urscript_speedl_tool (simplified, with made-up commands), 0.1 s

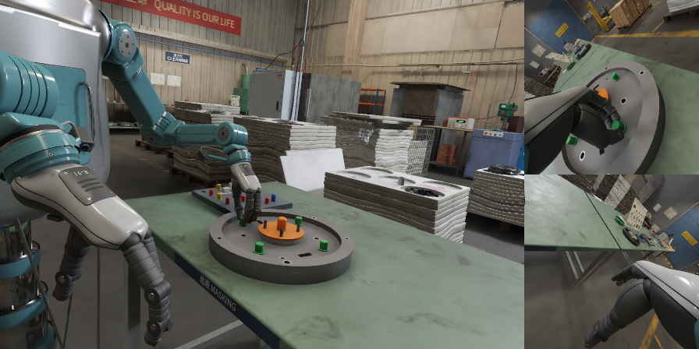R -131 205 289, 0 100 0, 94 0 -34, 96, tips 15 -12 123, 21 106 124, 4 106 125. L -21 292 811, 0 100 0, -63 0 78, 14, tips 15 -31 124, 24 -61 125, 7 -59 126. Base. Camera 342, 2 21 98, 100 -9 0

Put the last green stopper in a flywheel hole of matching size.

right: speedl(in_tool([0.000, 0.000, 0.000, 0.00, 0.00, 0.00]), a=5)
right: rq_move(0)
right: set_thumb([0.000, 0.000, 0.000])
right: set_index([0.000, 0.000, 0.000])
right: set_middle([0.000, 0.000, 0.000])
left: speedl(in_tool([0.001, 0.000, -0.019, 0.00, 0.00, 0.00]), a=5)
left: rq_move(193)
left: set_thumb([0.000, 0.024, 0.000])
left: set_index([-0.001, -0.027, 0.000])
left: set_middle([0.000, -0.067, 0.000])
set_base([0.000, 0.000, 0.00])
